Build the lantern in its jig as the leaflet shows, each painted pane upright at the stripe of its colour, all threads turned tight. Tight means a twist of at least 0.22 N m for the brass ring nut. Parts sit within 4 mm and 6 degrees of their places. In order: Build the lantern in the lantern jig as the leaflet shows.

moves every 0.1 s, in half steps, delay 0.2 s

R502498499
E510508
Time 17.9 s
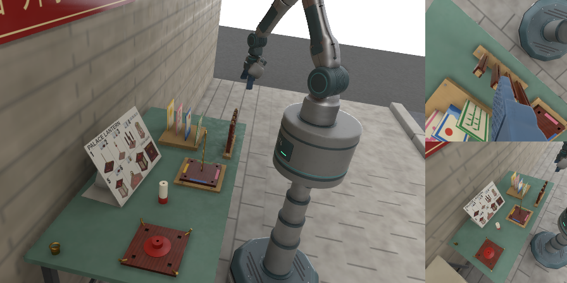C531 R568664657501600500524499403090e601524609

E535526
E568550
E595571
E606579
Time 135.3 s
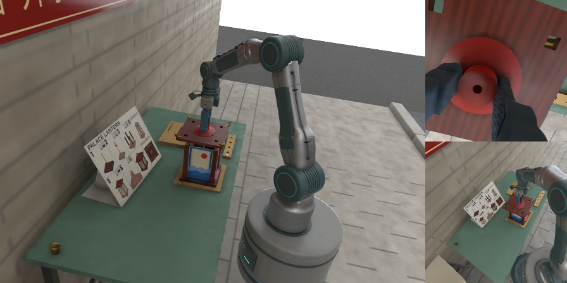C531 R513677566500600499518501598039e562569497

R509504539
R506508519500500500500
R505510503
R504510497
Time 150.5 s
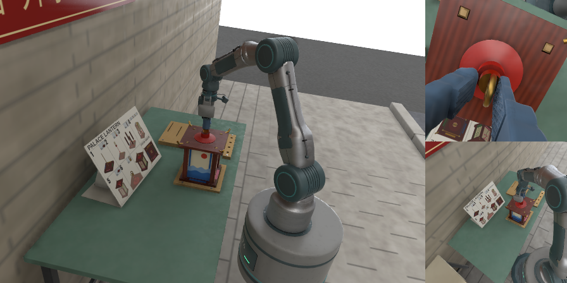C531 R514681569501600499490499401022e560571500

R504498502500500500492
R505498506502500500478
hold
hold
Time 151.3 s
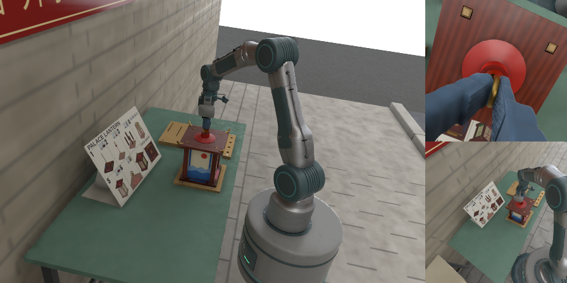C531 R513682570501600500490500401006e560572500

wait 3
R500498498500548500500
R500498498500594500500
R500498498502612500500
R500498500502614499500
R500498500501614502500
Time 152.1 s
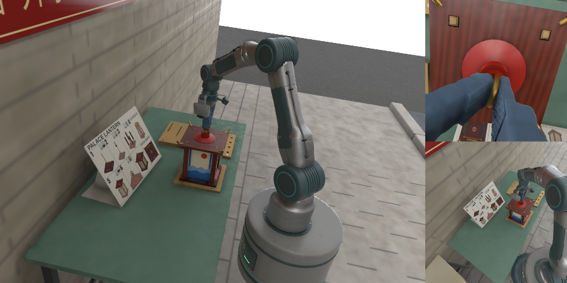C531 R513682570500600499457500410006e560572500

R500498500502614501500
R500498500500614500500
R502498501500614500500
R502498500500612500500
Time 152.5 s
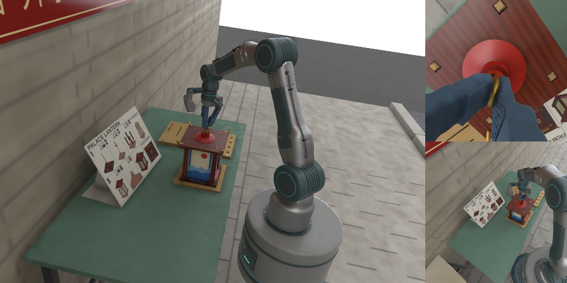C531 R513682570500600499402500482006e560572501

R502498500500612500500
R504498499500614500500
R504500500500614500500
R504500499500614500500
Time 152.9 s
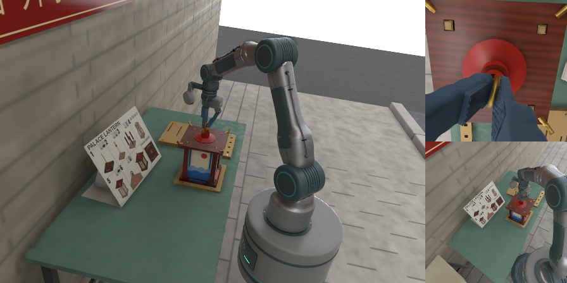C531 R513682571500600500415500552006e560572501

R504500498500614500540
R503500497500614500540
R505500497500614500540
R506498496498614500534
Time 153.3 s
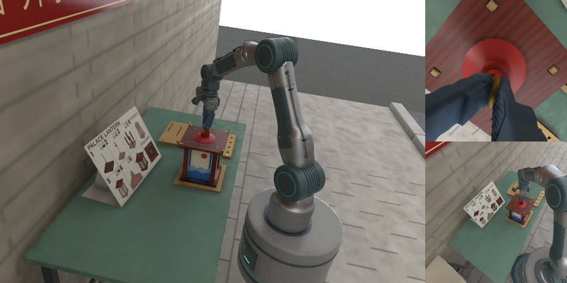C531 R513682571500600500493500600008e560572501

R505498497498598500500
R506498508500516500500
R506498518500430500500
R498498523500386500500
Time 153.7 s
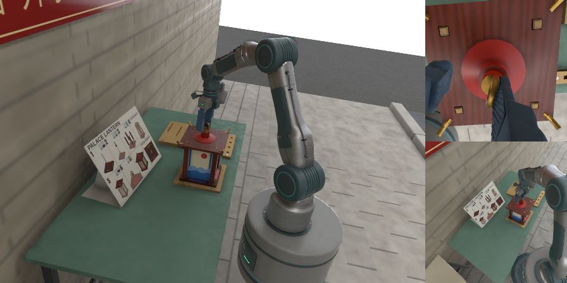C531 R514682571500600500560500580050e560572502

R488498518500378500500
R483498505502378500500
R482498493502380500500
R483496485500380500500
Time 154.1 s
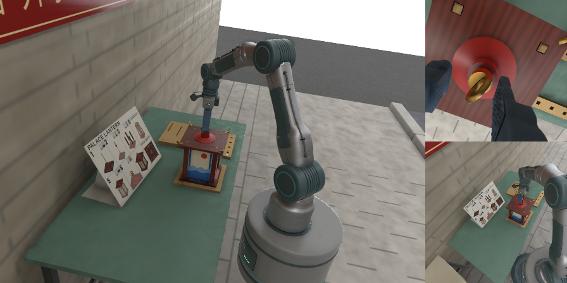C531 R513682576501600499495501600050e559574504

R486496483499378502500
R490496481499378502500
R495496476500380500500
R500498474500380500500
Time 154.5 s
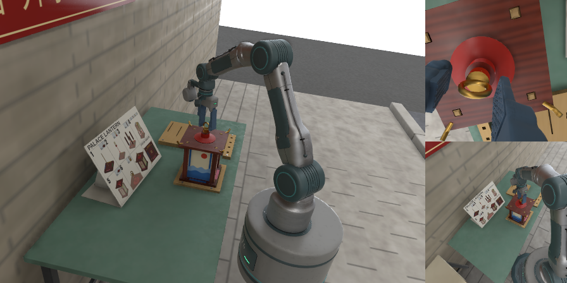C531 R508682573501600500413501549050e557574503

R504498475500380500500
R509498476500380500500
R514496479500380500500
R519498481498378499500
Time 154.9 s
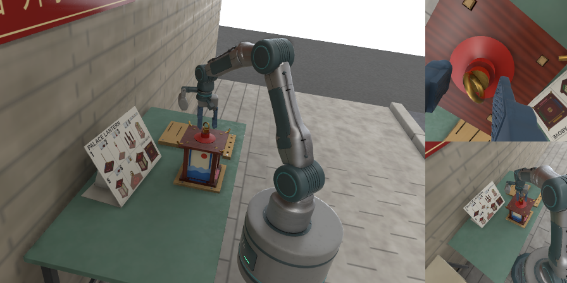C531 R508682568501600500407501463050e558572500

R523496486500378500500
R526496491500380500500
R526496495500380500500
R524498500500380498500
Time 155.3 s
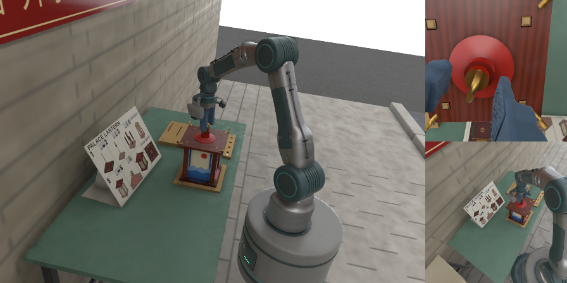C531 R511682565500600500461500408050e560570498

R524498505500380498500
R524498511501378498500
R521498516500378500494
R513498519500380500500
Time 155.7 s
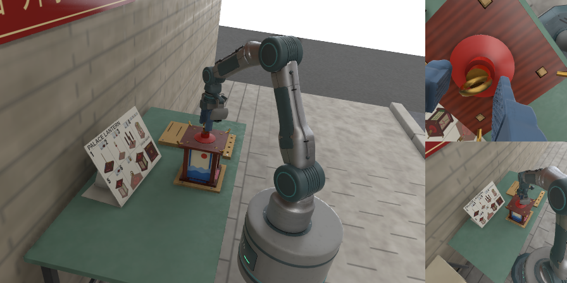C531 R517682566500600500557500418050e563569497

R504496519502380499480
R494496518502378499500
R490498512500386500490
R486498505500430500482
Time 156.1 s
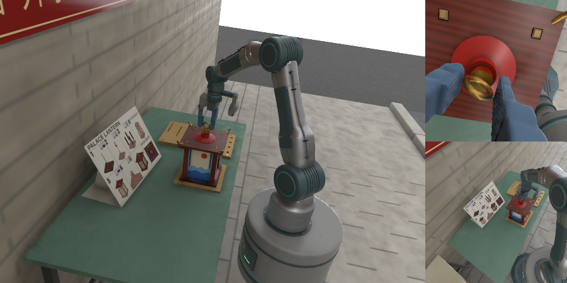C531 R518682570501600500600499493033e562571500

R485498496502482500476
R490496492502546501500
R496494492501596503500
R499494494500620502500
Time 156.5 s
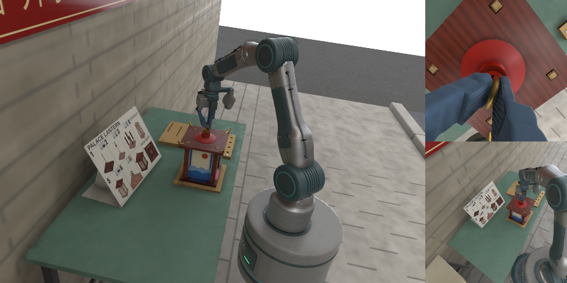C531 R515682571501600500595499531006e560572501

R498494494500624502500
R497494495500624502500
R498494495501624502500
R496494495501624502500
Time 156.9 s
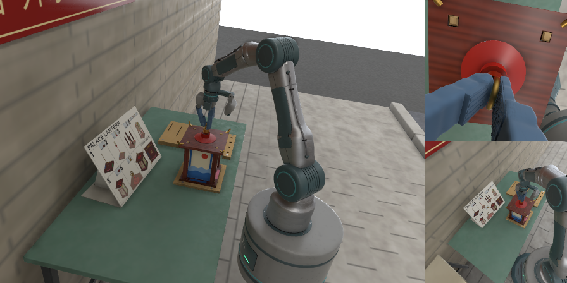C531 R515682570501600500586499449006e560572501

R495494496502622501500
R495494497502622501500
R494494499502624500500
R496496498502624502500
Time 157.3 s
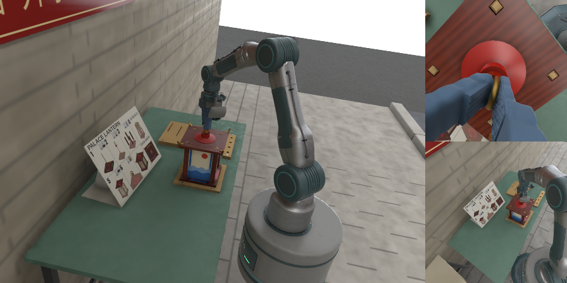C531 R514682569501600499514499401006e560572500

R496496501500624502500
R496496502501624502500
R497494502501622502500
R497494503500622500500
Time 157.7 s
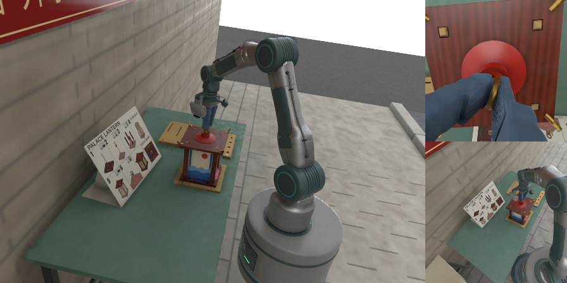C531 R513682570500600499431500428006e560572501

R498494504500624500500
R501494502502624500500
R502496504502624500500
R503494504500624500500
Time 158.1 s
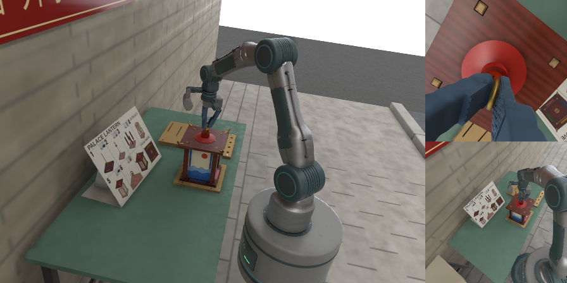C531 R513683570500600499400500498006e560572501

R505494502500622500500
R506494501500622500500
R507494501500622500540
R507494499500620500540
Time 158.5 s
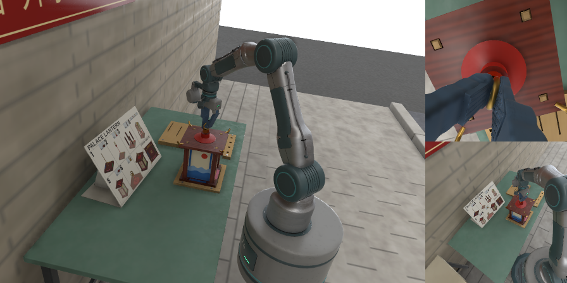C531 R513683571500600500436500577006e560572501

R507494498500620500540
R506496496500622500540
R505498495500614500520
R505498496500570500500
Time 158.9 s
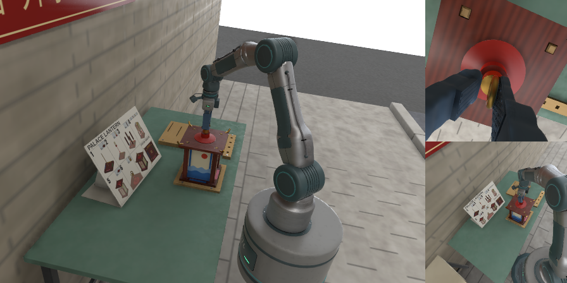C531 R514682571500600500521500598030e560572501

R502498496500526500500
hold
hold
hold
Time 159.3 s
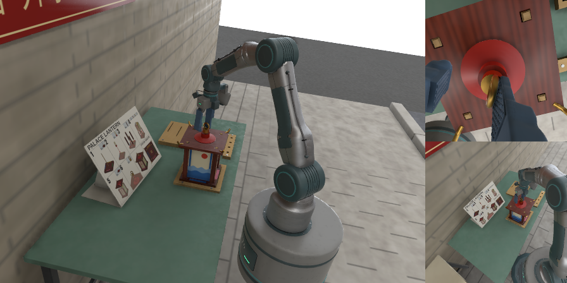C531 R514682571501600500569500572050e560572501

hold
R504498510500448500500
R505498520500400500500
R497498524500380500500
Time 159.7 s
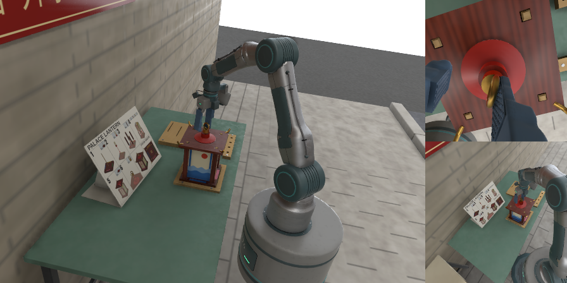C531 R514682572501600500558500581050e560572501

R488498518500378500500
R483498505500378500500
R482498495500380500500
R483496487500380500500
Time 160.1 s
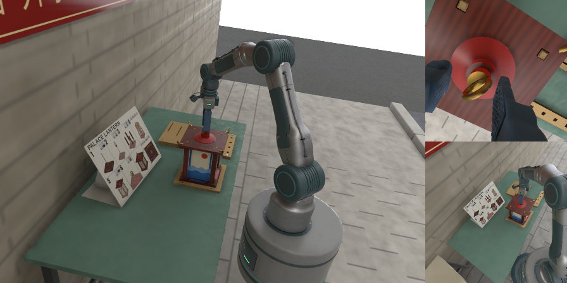C531 R512682576501600500484500599050e559574504

R485496481500378500500
R490496478502378501500
R495496476500380503500
R501498476498380501500
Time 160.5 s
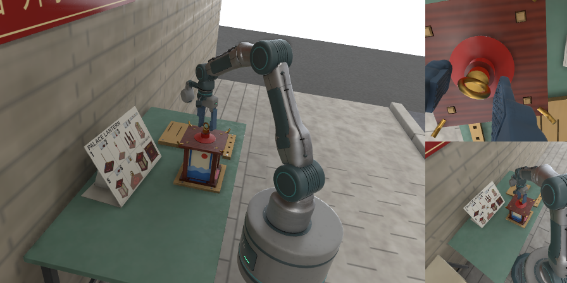C531 R508682573501600500413501549050e557575504

R504498477500380500500
R509498476500380500500
R515496477500380500500
R519498481500380500500
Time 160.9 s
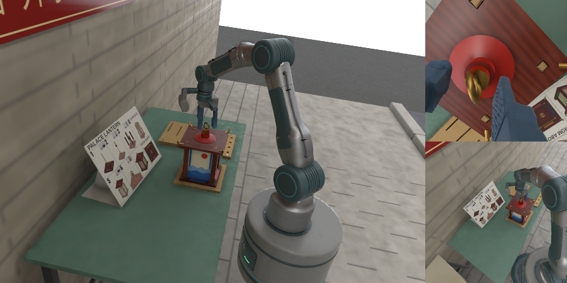C531 R508682568500600500407500462050e558573501

R523496486500378500500
R526496491499378498500
R526498495499380498500
R525498502500380500500
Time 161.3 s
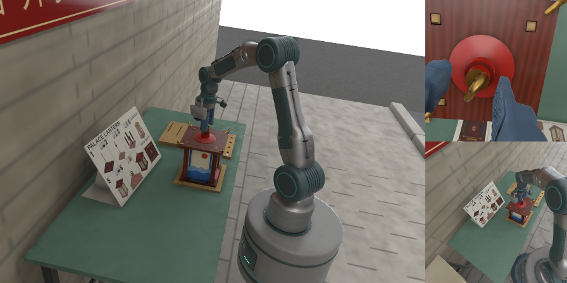C531 R512682565500600500472500404050e560570498

R524496505500380500500
R524496511501380498500
R519498515501378498494
R511498518500378500500
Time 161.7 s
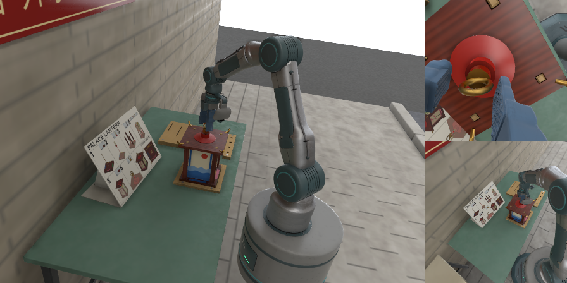C531 R517682566500600499557499418050e562570497

R505498521500380500480
R497498519502380499500
R490498512502388500478
R486496501502428500500
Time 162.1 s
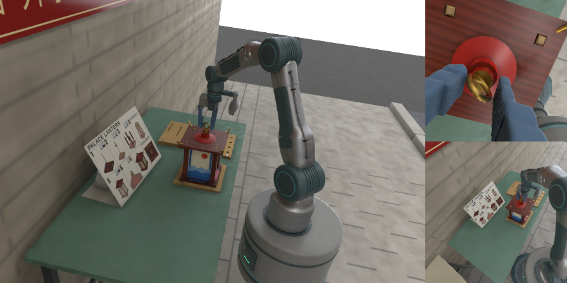C531 R518682570500600499600500493031e562571500

R485496494500482500480
R490496492499546502500
R498496495499596502500
R499496494502620500500
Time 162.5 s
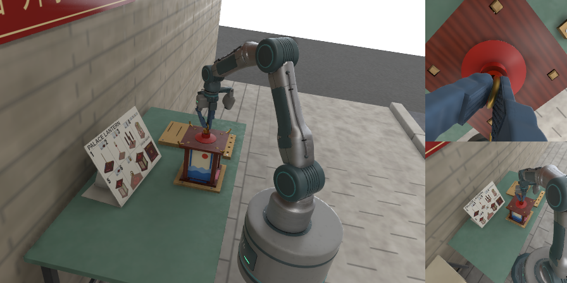C531 R515682571501600500597499522006e560572501

R498496494500624502500
R497496495500624502500
R497496495501622502500
R496496495501622502500
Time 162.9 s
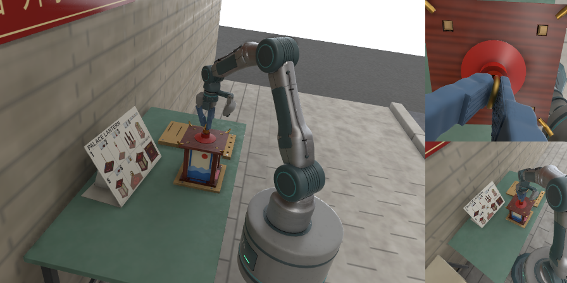C531 R515682570501600500579499439006e560572500

R497496497502624501500
R496496498502624501500
R496496499501622502500
R496496500502622502500
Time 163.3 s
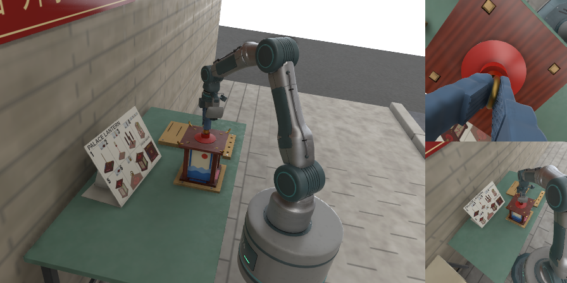C531 R514683569501600499502499400006e560572500

R496496501502624502500
R496496502501624502500
R497496502501622502500
R497496503502622501500
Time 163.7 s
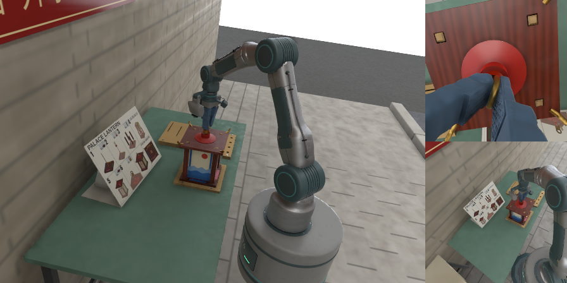C531 R513683570501600499423500436006e560572501

R498496504502624501500
R499496504502624500500
R502496504502624500500
R503496504500624500500
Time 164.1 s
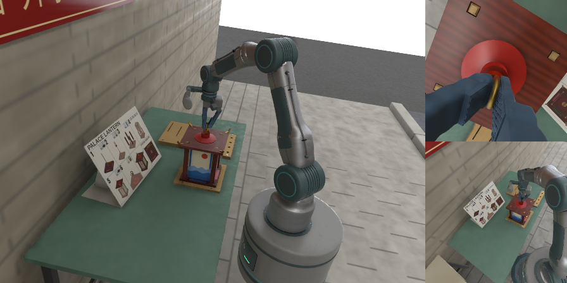C531 R513683570500600499402500520006e560572501

R503496503500622500500
R504496502500622500500
R504496501500624500540
R504496500500624500540
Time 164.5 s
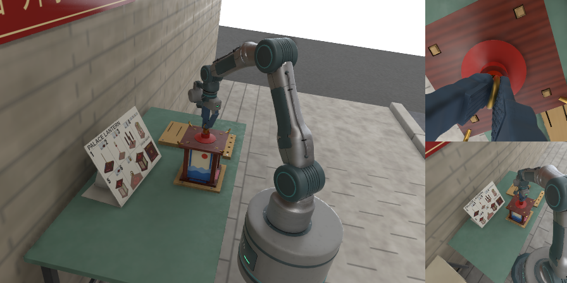C531 R513683571500600500445500583006e560572501

R504496499500622500540
R506498494500622500530
R505498495500608500500
R505498506500524500500
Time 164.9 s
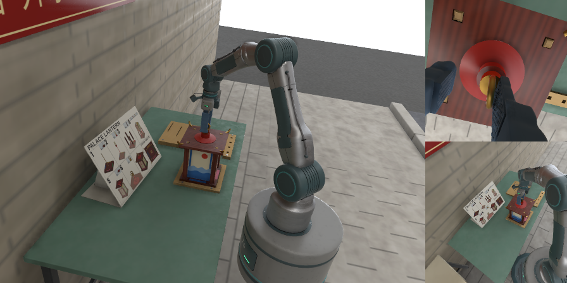C531 R514683571500600500541500591046e560572501

R505498518500434500500
R498498523499388498500
R490498517500378500500
R483498505500378500500
